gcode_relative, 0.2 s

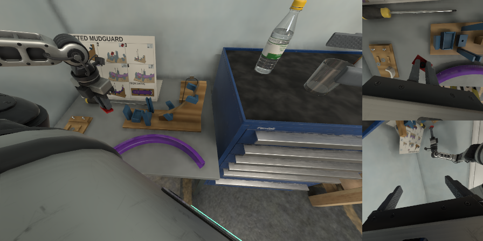R 406 -70 1163, -5 100 -7, -100 -5 -2, 110. L 251 471 897, 0 7 -100, 22 -97 -7, 15. Base. Head 31 53. Camera 103 39 1262, 52 32 -80, 52 -85 0

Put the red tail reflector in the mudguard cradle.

T2 G91 G1 X18.6 Y-13.4 Z0.0 A-0.3 B-0.2 C-12.7 S0.0
